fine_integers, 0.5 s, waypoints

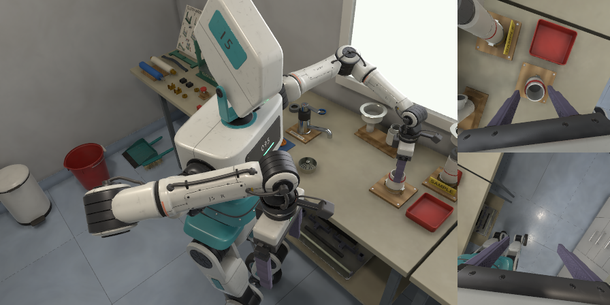R 336 -286 431, 0 0 -100, 0 -100 0, 128. L 473 417 106, 0 0 -100, 12 -99 0, 74. Base. Camera 535 -670 1133, -46 59 -67, 84 53 -11
33597,-28627,43121,-31409,13,-2,12800,47271,41744,10577,31353,1820,67,7393,0,0,0

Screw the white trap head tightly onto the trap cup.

33515,-28694,43116,-31408,16,3,12800,45013,49989,13465,29917,9451,-43,6393,-53,-7,5
